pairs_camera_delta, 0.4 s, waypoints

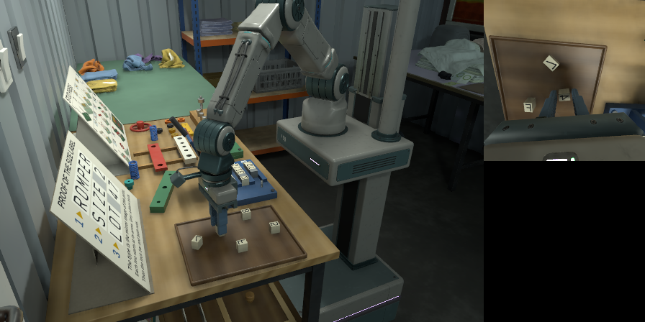R -55 150 882, 1 89 46, -47 -40 79, 29. Base. Camera 569, -1 -89 -46

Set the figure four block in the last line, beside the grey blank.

position x=+1 y=-7 z=-2 rotation rx=+0.0 ry=-0.2 rz=-0.1 grip=-29 | base forward=+0 left=+0 turn_left=+0.0
